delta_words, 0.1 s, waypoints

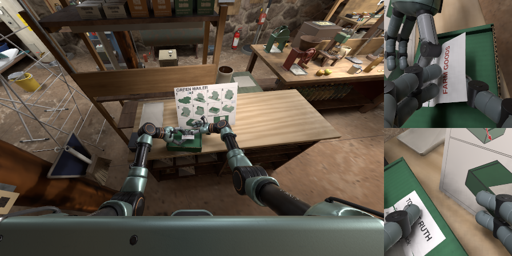R -1 689 515, -76 52 38, 54 19 82, 58, tips 0 -38 145, 12 37 146, -12 37 147. L -47 652 424, 73 62 27, 1 40 -92, 15, tips 0 17 146, 12 -15 146, -12 -16 147. Base. Head 0 53. Camera 1619, 0 80 60, 100 0 0

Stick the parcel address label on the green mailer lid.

R right 1 down 7 near 1 tipright 1 close 1t500503500i500501500m500501500 L down 4 away 1 tipnear 6 close 2t500499500i500500500m500502500 B500501500
